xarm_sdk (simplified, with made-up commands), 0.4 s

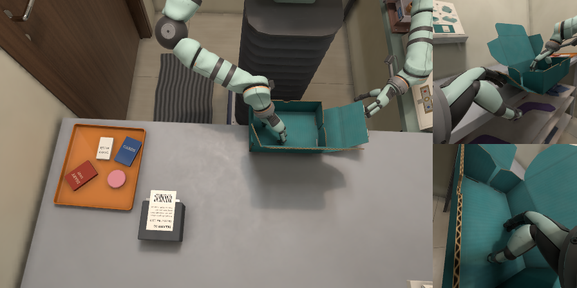R 421 -46 865, -1 -1 -100, 68 73 -1, 64, tips 12 1 105, 17 80 105, 4 76 104. L 335 227 912, 7 -72 -69, -90 25 -36, 63, tips 13 -1 104, 18 -76 105, 4 -78 105. Base. Camera 797 -204 1779, -33 -3 -94, -6 100 -1
right.set_servo_cartesian([421.5, -46.2, 864.6, -179.2, 0.1, 137.2])
right.set_gripper_position(672)
right.move_thumb(12.3, 1.4, 104.7)
right.move_index(17.3, 79.6, 105.4)
right.move_middle(3.7, 75.8, 104.4)
left.set_servo_cartesian([334.5, 227.3, 911.9, -152.7, -39.2, -123.7])
left.set_gripper_position(668)
left.move_thumb(13.0, -1.1, 104.3)
left.move_index(17.6, -76.4, 104.8)
left.move_middle(3.6, -77.7, 105.3)
base.move(0.0, 0.0, 0.0)

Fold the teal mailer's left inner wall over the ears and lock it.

right.set_servo_cartesian([418.9, -49.5, 849.3, -176.2, -0.3, 137.2])
right.set_gripper_position(687)
right.move_thumb(12.4, 1.5, 104.7)
right.move_index(19.0, 70.4, 105.7)
right.move_middle(2.6, 88.7, 107.9)
left.set_servo_cartesian([352.4, 210.8, 936.0, -149.4, -24.7, -141.1])
left.set_gripper_position(675)
left.move_index(17.8, -77.5, 104.6)
left.move_middle(3.0, -77.5, 105.1)
base.move(-0.1, 0.0, 0.0)
